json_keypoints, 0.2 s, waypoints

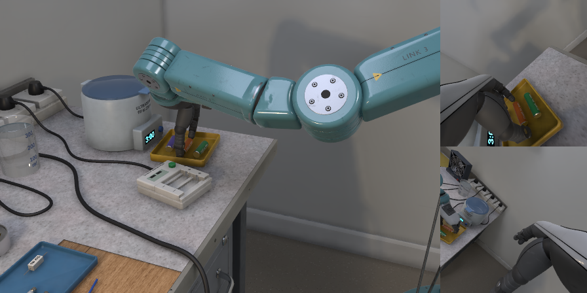R 538 -10 320, 0 0 -100, 100 0 0, 96, tips 15 -12 123, 21 106 124, 4 106 125. L 644 215 21, 8 -2 -100, -14 99 -3, 39, tips 15 -10 124, 15 -84 125, 6 -44 74. Camera 247 1004 460, 34 -82 -46, -93 -38 -1
{"right": {"points": [537.6, -10.5, 439.7, 479.6, -10.5, 319.7, 595.6, -10.5, 319.7], "thumb": [15.0, -12.0, 123.1], "index": [21.2, 105.6, 124.3], "middle": [4.0, 106.3, 125.3]}, "left": {"points": [634.4, 218.0, 140.4, 639.7, 244.5, 19.8, 647.7, 185.8, 21.8], "thumb": [15.2, -9.6, 124.5], "index": [14.9, -84.0, 125.3], "middle": [6.2, -43.7, 74.1]}}

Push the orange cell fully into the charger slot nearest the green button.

{"right": {"points": [537.6, -10.4, 439.6, 479.5, -10.4, 319.6, 595.5, -10.4, 319.5]}, "left": {"points": [634.4, 218.0, 140.6, 640.2, 240.4, 20.1, 647.1, 190.0, 21.8], "thumb": [15.2, -15.6, 124.5], "index": [14.9, -79.0, 125.3], "middle": [6.2, -43.7, 74.2]}}
